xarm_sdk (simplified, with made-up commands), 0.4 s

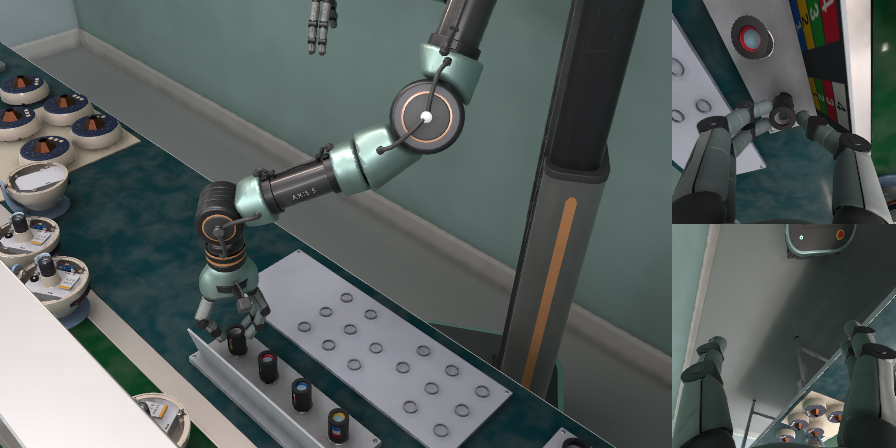R 432 -237 266, 0 0 -100, 0 100 0, 126, tips 0 -75 146, 12 74 147, -12 74 147. L 404 477 57, 0 0 -100, 81 59 0, 26, tips 0 22 145, 12 -21 146, -12 -21 147. Base. Camera 61 1229 893, 18 -77 -61, -97 -23 1
right.set_servo_cartesian([432.4, -237.1, 265.6, -179.9, -0.1, -180.0])
right.set_gripper_position(850)
right.move_thumb(0.0, -74.9, 145.6)
right.move_index(11.5, 73.6, 146.7)
right.move_middle(-11.5, 73.6, 146.7)
left.set_servo_cartesian([403.8, 477.0, 57.3, -180.0, 0.1, 126.0])
left.set_gripper_position(174)
left.move_thumb(0.0, 22.1, 145.1)
left.move_index(11.5, -20.6, 146.0)
left.move_middle(-11.5, -21.1, 146.6)
base.move(0.0, 0.0, 0.0)

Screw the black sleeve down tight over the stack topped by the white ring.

right.set_servo_cartesian([432.4, -237.0, 265.6, -179.9, 0.0, -180.0])
left.set_servo_cartesian([402.0, 477.4, 57.8, -180.0, 0.1, 174.5])
left.set_gripper_position(218)
left.move_thumb(0.0, 24.6, 145.2)
left.move_index(11.5, -24.8, 146.0)
left.move_middle(-11.5, -25.0, 146.6)
